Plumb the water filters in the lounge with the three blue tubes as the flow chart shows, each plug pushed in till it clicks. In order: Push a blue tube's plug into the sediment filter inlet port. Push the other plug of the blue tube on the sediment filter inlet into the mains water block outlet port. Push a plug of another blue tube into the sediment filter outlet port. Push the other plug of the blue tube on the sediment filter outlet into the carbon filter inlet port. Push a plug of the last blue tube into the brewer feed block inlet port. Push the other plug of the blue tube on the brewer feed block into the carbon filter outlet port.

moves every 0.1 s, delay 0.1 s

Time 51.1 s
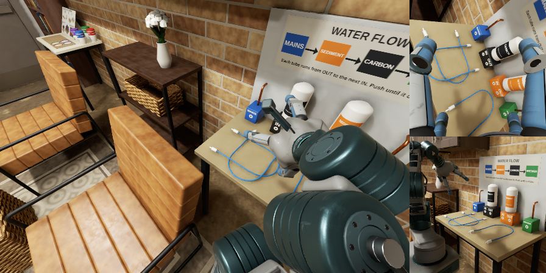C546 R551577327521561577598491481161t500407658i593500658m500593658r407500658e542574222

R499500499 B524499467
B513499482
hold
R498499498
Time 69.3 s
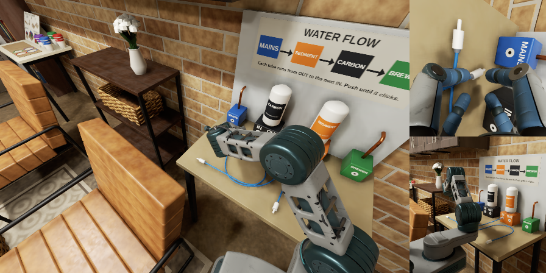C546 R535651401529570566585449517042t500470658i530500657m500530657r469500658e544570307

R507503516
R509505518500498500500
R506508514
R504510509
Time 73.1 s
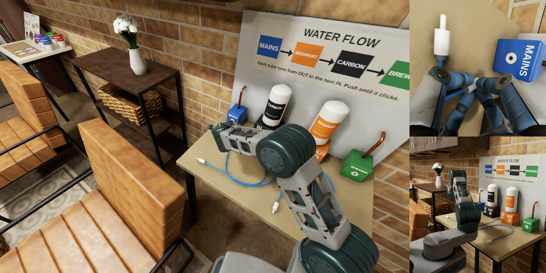C546 R538656410528569566584449517012t500479656i509500657m500509657r479500656e545574314

R483488519502512499500
R481491524502514499500t500508496i484500490m500484490r515500493
R484494526502513498500
R492496521502510499500t500507497i486500492m500486492r513500494
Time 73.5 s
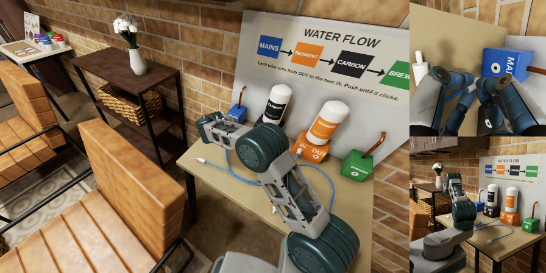C546 R532651418539568562585448503012t500479656i509500657m500509657r479500656e534579320

R498498514t500509496i483500489m500482489r516500492
R502499508501502500500t500508497i484500491m500484491r514500494
Rt500507497i486500492m500486492r513500494
R499500501
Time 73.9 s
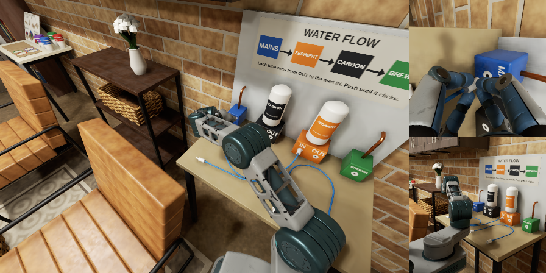C546 R531650424544567560585448496012t500478656i509500657m500509657r479500657e527585327

hold
hold
hold
hold
hold
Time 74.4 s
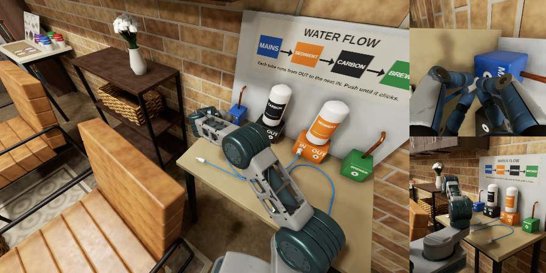C546 R531650424544567560585447496012t500478656i509500657m500509657r479500657e527585327

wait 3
R501500501499502500500t500509496i483500490m500483490r515500492
R502500502498504501500t500510495i482500488m500482488r517500491
R503500504498504501500i481500488m500481488
R504499505499503501500
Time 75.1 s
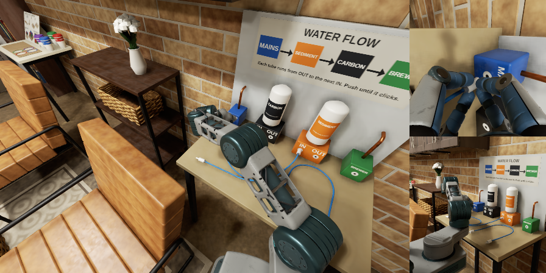C546 R532650424545568558585448494012t500479656i509500657m500509657r480500656e526586328

R504499505
R504500505
R504500505
R503500504
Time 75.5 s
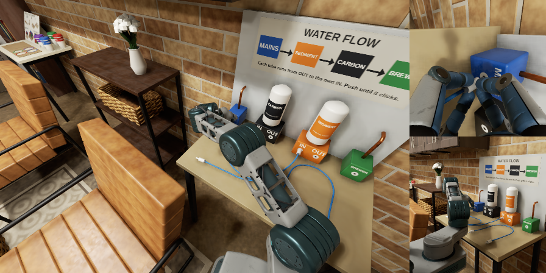C546 R534650426546569556585448493011t500479656i509500657m500509657r480500656e525587330

R502500503
R503499504
R503500504502500499500
R503501503505501496500t500513494i477500485m500477485r521499488
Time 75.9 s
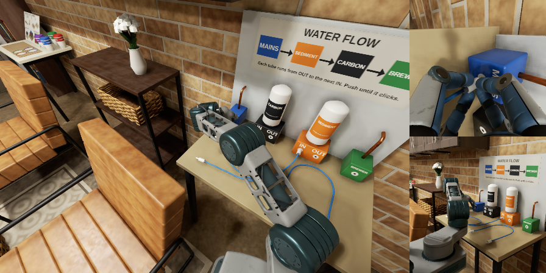C546 R535650428546569556585448493011t500479656i509500657m500509657r480500656e525588331

R503502502510501493500t500515493i474500482m500474482r525499485
R503503501513500491500t500518491i470500478m500470478r529499482
R502503499514500490500t500517491i472500479m500471479r527499483
R502501500513500491500t500518491i471500478m500471478r528499483
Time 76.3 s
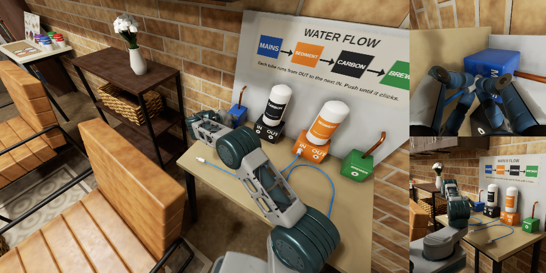C546 R535651428552556565580442485011t500479656i508500657m500509657r480500656e523590330

R504500502t500520489i467500474m500467474r532499479
R507498504502500499500t500522488i464500471m500464471r535499476
R508497506t500524486i463500469m500463469r536499474
R510496507r536499474
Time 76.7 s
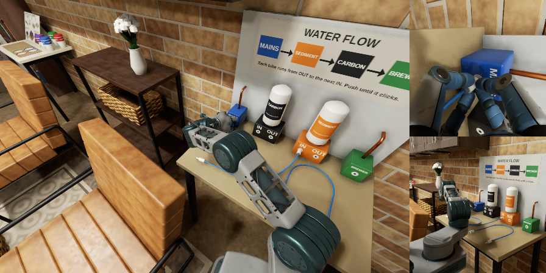C546 R535651428554548569577439482010t500480655i508500656m500508657r480500656e521593329

R510497508t500523487r536499474
R512497508
R512497507
R510498506
